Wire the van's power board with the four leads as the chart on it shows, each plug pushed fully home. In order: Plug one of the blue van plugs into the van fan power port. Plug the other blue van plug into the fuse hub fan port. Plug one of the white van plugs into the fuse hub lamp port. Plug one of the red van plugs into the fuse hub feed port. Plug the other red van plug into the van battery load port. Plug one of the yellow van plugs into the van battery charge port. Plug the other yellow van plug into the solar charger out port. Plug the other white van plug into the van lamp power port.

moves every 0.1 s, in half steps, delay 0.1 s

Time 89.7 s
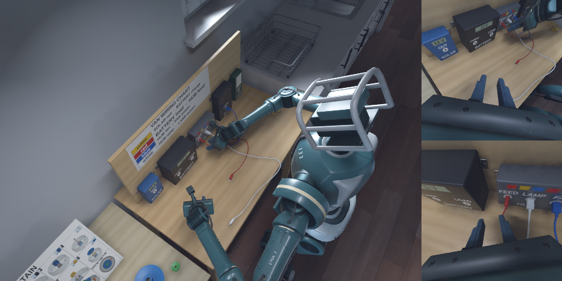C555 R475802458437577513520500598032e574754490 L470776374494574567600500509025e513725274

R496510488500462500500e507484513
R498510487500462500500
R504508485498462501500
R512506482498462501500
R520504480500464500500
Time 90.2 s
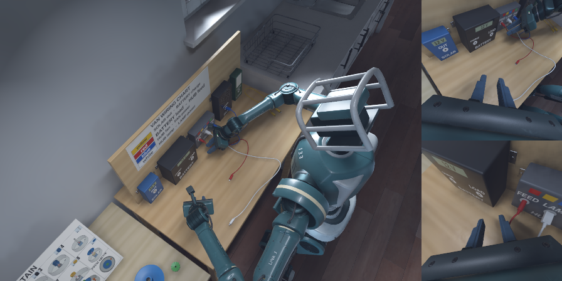C555 R474805454437577490484500599032e576751493 L469776374494574567600500509025e513725274

R528502477500464500500
R536500474500462500500
R543502474499462498500
R548502471499462498500
R551500471500462500500
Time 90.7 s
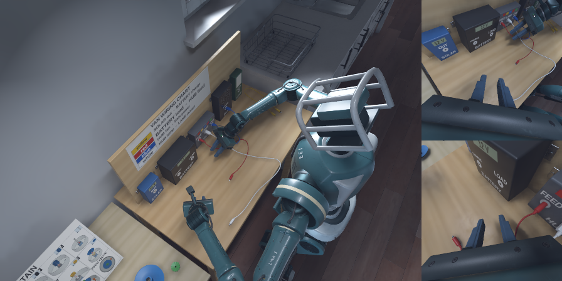C555 R482805448444577469451500587032e580750496 L470776374494574567600500509025e513725274

R555502470500462500500
R558506471500462500500
R561514471499462498500
R562518470499462498500
R566526472500462500500
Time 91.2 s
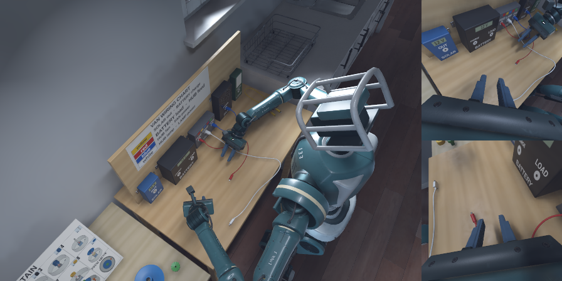C555 R497807440458577451424500565032e587751499 L470776374494574567600500509025e513725274

R562530473498464501500
R540522484500478500500
R513508493500492500500
hold
hold
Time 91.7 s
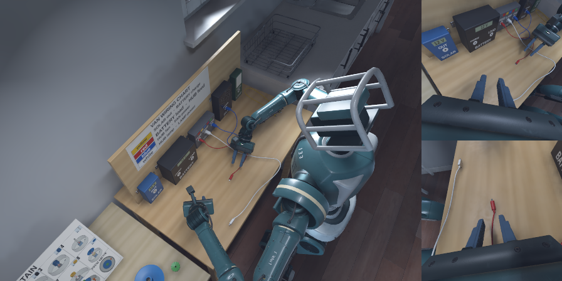C555 R509812435471576443411499545032e591754500 L470776374494574567600500509025e513725274

R500500500
hold
R498502497
R486510481
R474520460
R467524450
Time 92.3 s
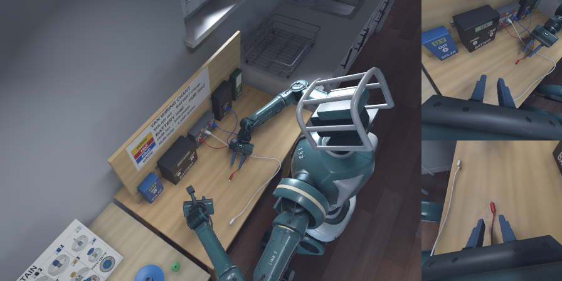C555 R507814432471576442411500545032e589755499 L470776374494574567600500509025e513725274

R467524455
R479522471
R492522486502502499500
R498520494
R498520494500500500500
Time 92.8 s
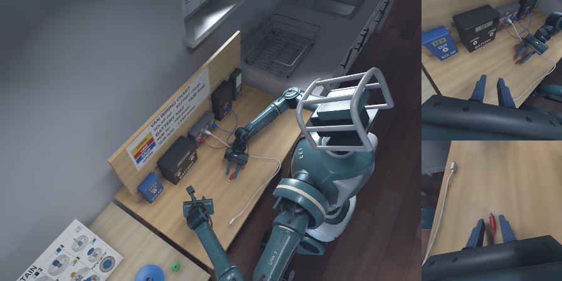C555 R502820424471577443411500546032e581759492 L470776374494574567600500509025e513725274

R498518497
R499514498
R500510500
R500510500
hold
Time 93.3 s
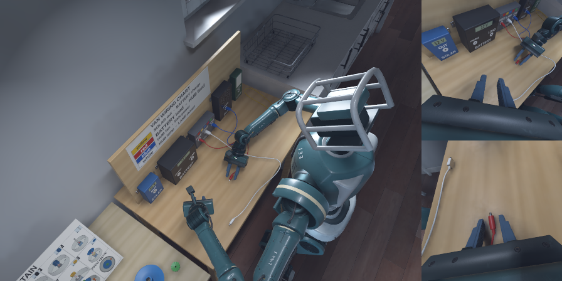C555 R501824423471577443411500545032e580762490 L470776374494574567600500509025e513725274

R501506502500500500497
hold
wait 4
R497506502
R497504502503500500471
hold
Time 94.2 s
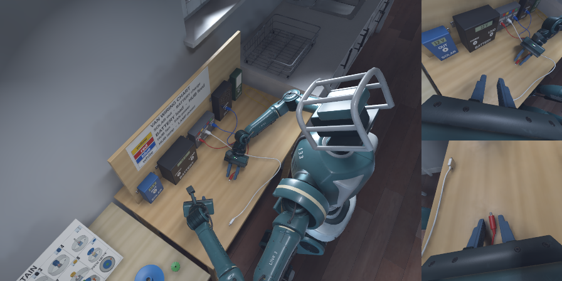C555 R501824423471576442411501545029e580762490 L470776373494574567600500509025e513725274

hold
hold
hold
hold
R497500502500502500500
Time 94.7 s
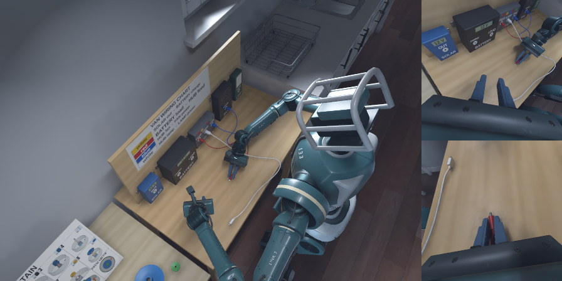C555 R501824423471577443411500545012e580762490 L470776374494574567600500509025e513725274

R491482501500506500500
R484460502500510500500
R472446503500516500500e484464509
R461446504500524500500e479462505
R451450503501530502500e477470499
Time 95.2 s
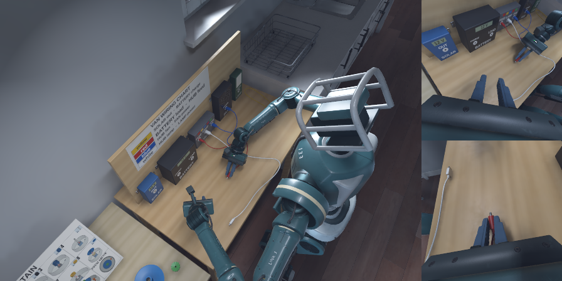C555 R498817424467577445414500552012e579757492 L470775374494574567600500509025e513725274

R446458504501534502500e475476493
R445466505500536500500
R447476506500536500500
R450486506501538502500
R453494507501538502500
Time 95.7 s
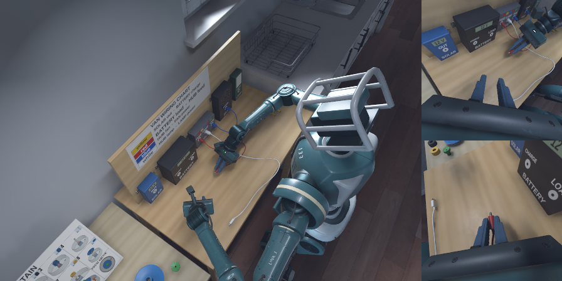C555 R484806425452577458434500575012e572751489 L470776374494574567600500509025e513725274

R459498508500536500500
R461500508500536500500
R466500507500538500500
R470498507501538502500
R477500509501538502500
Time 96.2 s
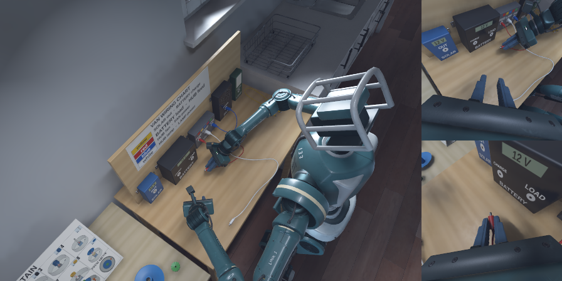C555 R473806427441577477464500593012e566753483 L470776374494574567600500509025e513725274

R481500508500536500500e484506477
R486500508500536500500e484504477
R489498508501536502500
R494500509501538502500
R497498510500538500500
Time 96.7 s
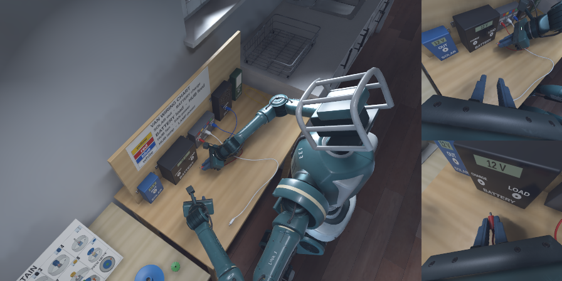C555 R468806429436577499498499600012e562756477 L470776374494574567600500509025e513725274

R503500510500538500500
R507500510500536500500
R509500509501536502500e483494480
R510500510501536502500e480480482
R510500510500534500500e481478484
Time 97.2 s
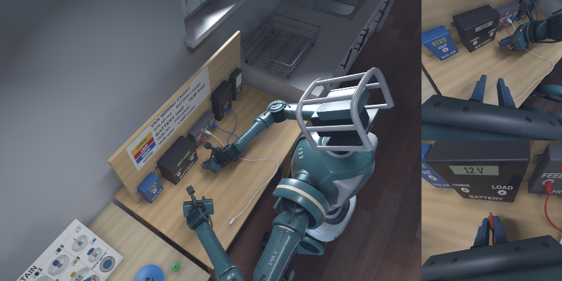C555 R469806432439577521532500595012e559757470 L470776374494574567600500509025e513725274

R508502514499532498500e480478482
R497506517502526499500e482480481
R486512522502518499500e484486482
R474520526500510500500e487490482
R465524527e489496481
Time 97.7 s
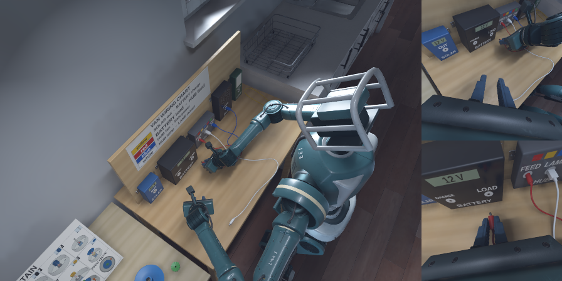C555 R469807436447577536555499583012e554752465 L470776373494574567600500509025e513725274

R476516518
R492504506500500500500
hold
hold
hold
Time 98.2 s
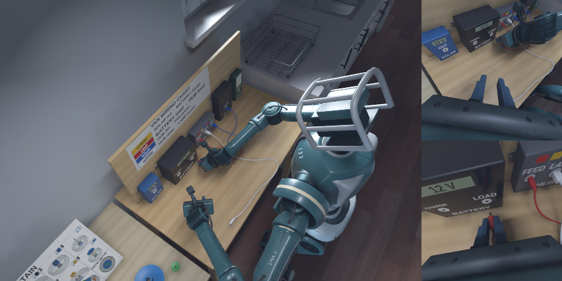C555 R465810440448577537557499582012e552752463 L470776374494574567600500509025e513725274

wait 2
R480502510
R464504518498500501500
R470502517
R484500509
R489498508
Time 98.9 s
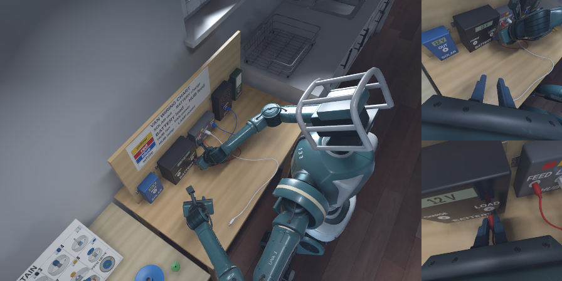C555 R459811442448577536557500582012e551751460 L469776374494574567600500509025e513725274

R489500508
R487500507
R485500511
R482500513
R479500515
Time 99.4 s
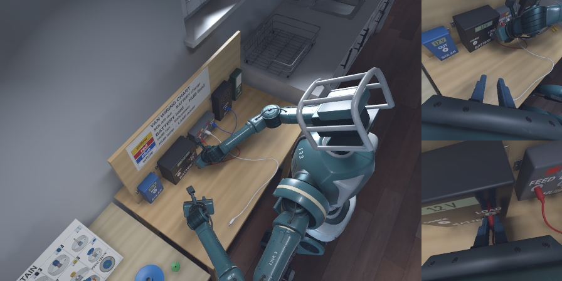C555 R457811444448578536557500582012e550751458 L470775373494574567600500509025e513725274

hold
hold
R495500506
R501500502
R503500500
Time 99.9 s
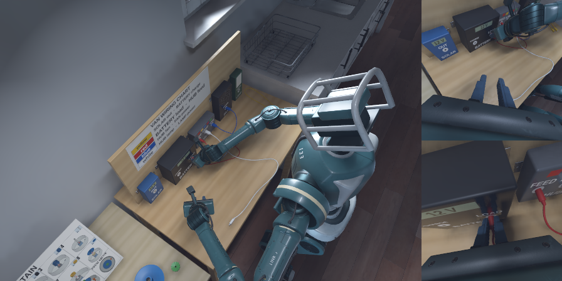C555 R456811444449578536557500582012e550751457 L470775373494574567600500509025e513725274

hold
hold
hold
R498500501
R495500504500500500516
hold
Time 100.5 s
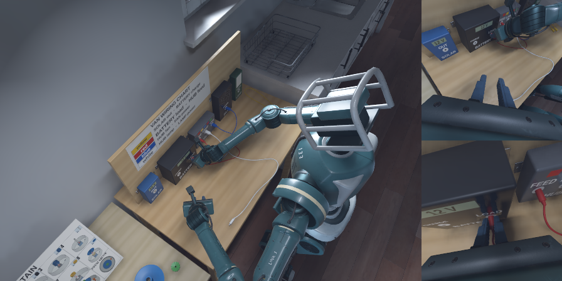C555 R456811444448577536557500582012e550751458 L470776374494574567600500509025e513725274

R494500505
hold
hold
hold
hold
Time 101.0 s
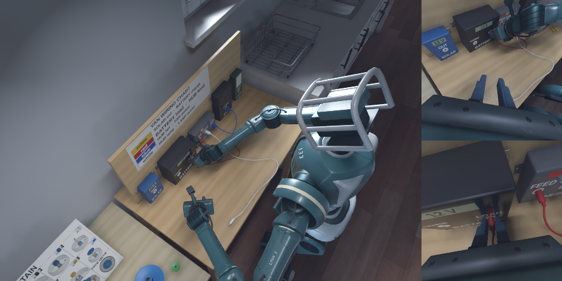C555 R455811444447577536557500582021e550751457 L470776373494574567600500509025e513725274

hold
hold
hold
hold
R515480494
R528460485
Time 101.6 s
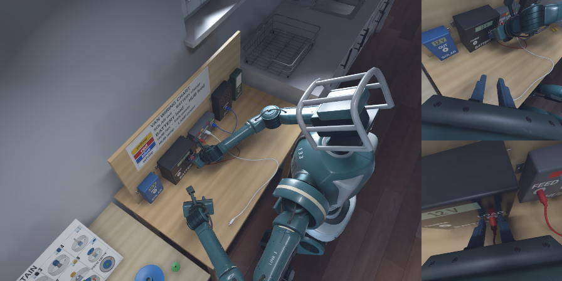C555 R455811444447577536557501582027e550751457 L470776373494574567600500509025e513725274

R532454482500494500500
R527462490502490499500
R522476499502482496500
R517486507502476496504
R514494517502470496500
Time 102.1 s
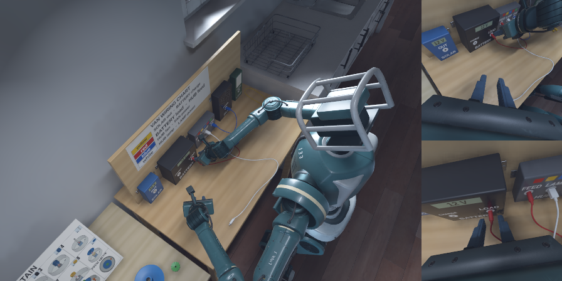C555 R462801442445577533550499586028e553747467 L470776374494574567600500509025e513725274

R514502522502466496500
R515506524502466496500
R518506522502464496500
R521506522502464496500
R520508525502464496500
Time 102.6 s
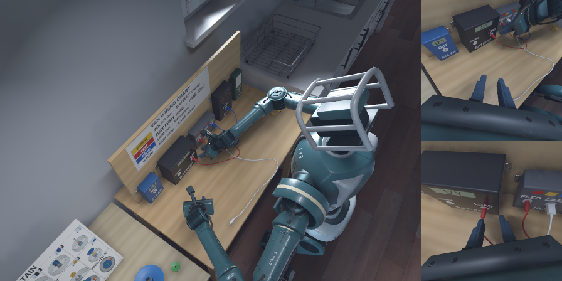C555 R466801447440578517522495598032e560745480 L470776374494574567600500509025e513725274

R520508525502466496500
R521506526504466495500
R524506527504464495500
R527508530502464496500
R528508532502464496500
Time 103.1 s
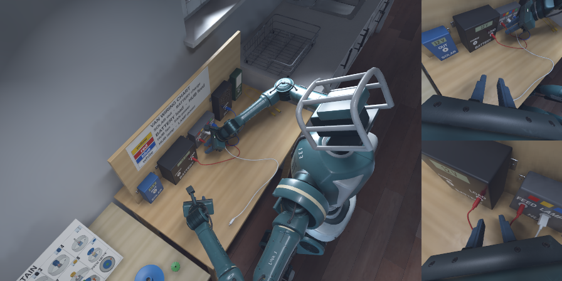C555 R472803454440580499488492599032e569742491 L470776373494574567600500509025e513725274

R526508533502464496500
R527508535504464495500
R531508537504466495500
R532508538503466498500
R534508540503464498500
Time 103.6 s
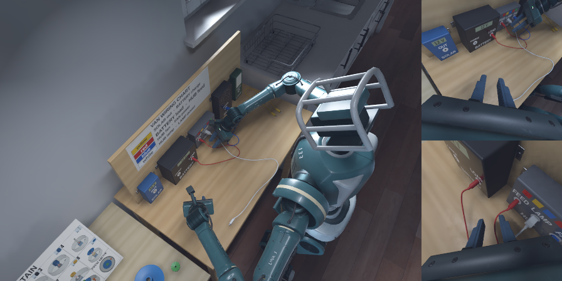C555 R480805463446582483457490590032e578740498 L469776374494574567600500509025e513725274

R535506541502464496500
R536504543504464495500
R538504546504464495500
R541504547504464495500
R542502551502462496500
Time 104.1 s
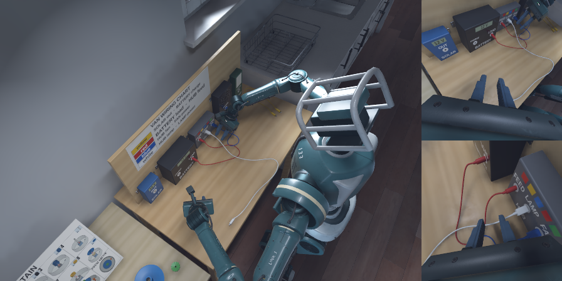C555 R489806475457585469430490570032e586742502 L470776374494574567600500509025e513725274

R542500551502464496500
R546500553503464498500
R548500557505464496500
R551500557504464495500
R554500557504464495500
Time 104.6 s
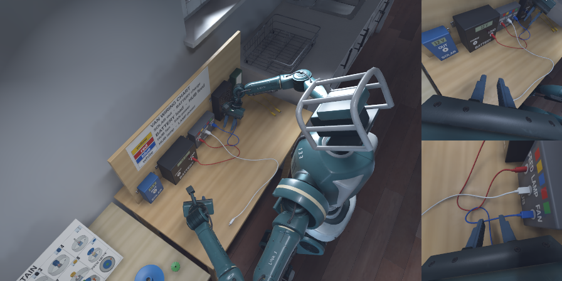C555 R501806489471587459410490542032e590743504 L470776374494574567600500509025e513725274

R561500557502464496500
R565500556502464496500
R571500555504464495500
R576500554504464495500
R581500555504464495500
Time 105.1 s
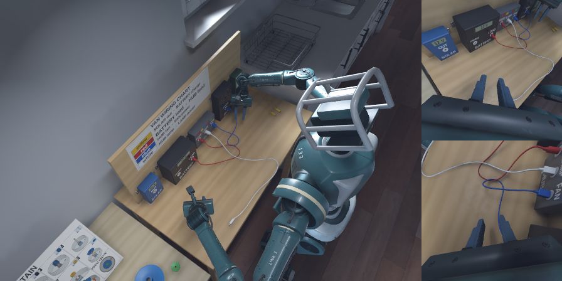C555 R518806504489589455401493510032e594742505 L470776374494574567600500509025e513725274

R584500555504464495500
R585502557502464496500e524486510
R585504560502466496500
R586510561504464495500
R586516561504464495500
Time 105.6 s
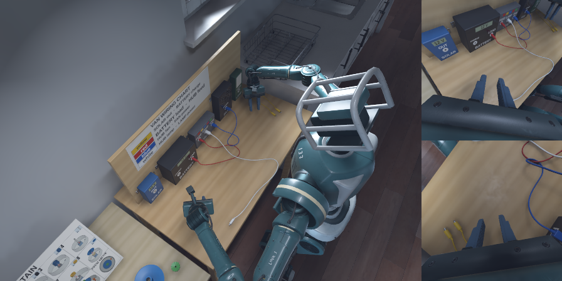C555 R540807520506590457403496477032e601739508 L470776374494574567600500509025e513725274

R584524562502464496500
R579528562502466496500
R548520537502478496500
R517508513
hold
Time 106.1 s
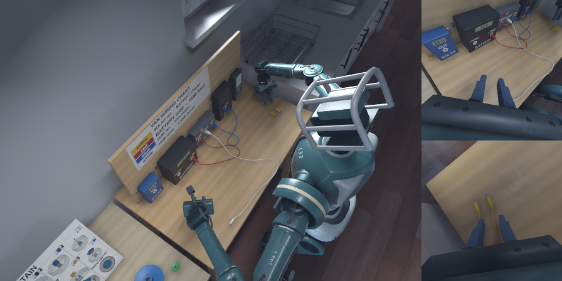C555 R560813535521591463413500450032e604741508 L470776374494574567600500509025e513725274

hold
hold
R508510480
R517522458500500500503
R524526451
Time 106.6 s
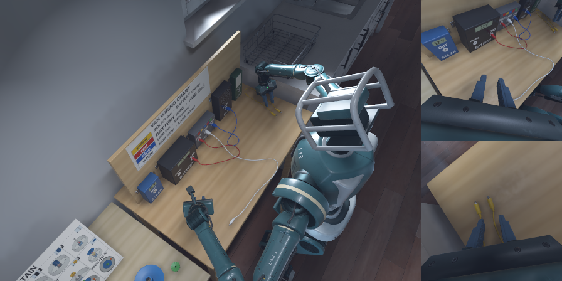C555 R562814532522591464414501449032e605741508 L469776374494574567600500509025e513725274

R523524454498500501500
R517524468
R507522485
R503520493
R502520496
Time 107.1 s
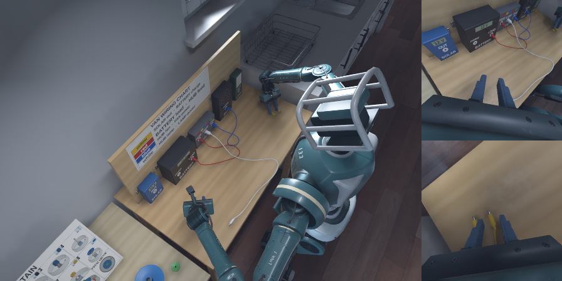C555 R566821524521591464414500449035e615742509 L470776374494574567600500509025e513725274

R503516498
R502512499
R499510498
R499510498
R500506500
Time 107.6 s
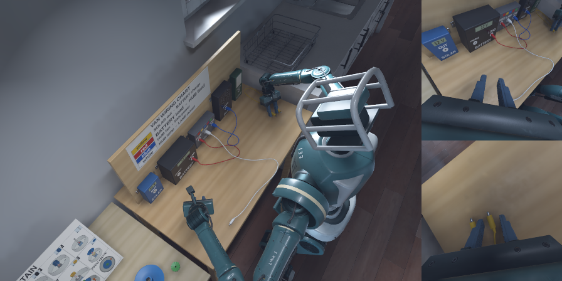C555 R566825523521591464414500450035e614744509 L470776374494574567600500509025e513725274

hold
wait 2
R501502502500500500465
hold
hold
R504502502502500499500
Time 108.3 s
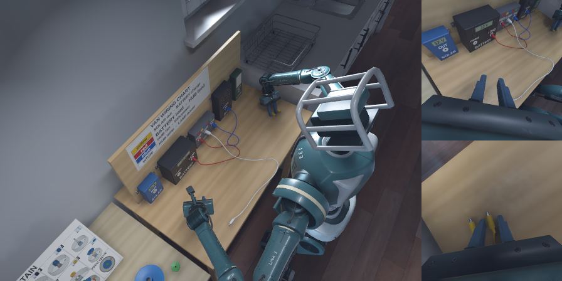C555 R566825523521591463414499449022e614744509 L469776373494574567600500509025e513725274

hold
hold
R501498502
R498480497500504500500
R490460490500510500500
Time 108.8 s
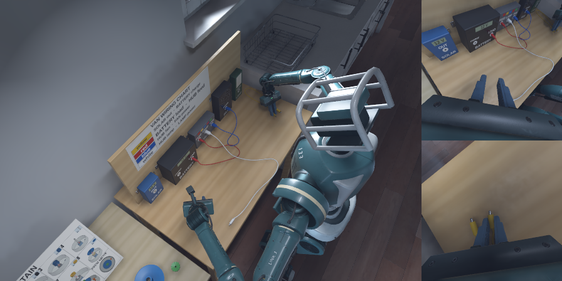C555 R566824523521591464414500450012e614744509 L470776374494574567600500509025e513725274

R480448480500516500500
R473446470500524500500
R466450463500530500500
R464458460500534500500e512480503
R461468459498536501500e505486504
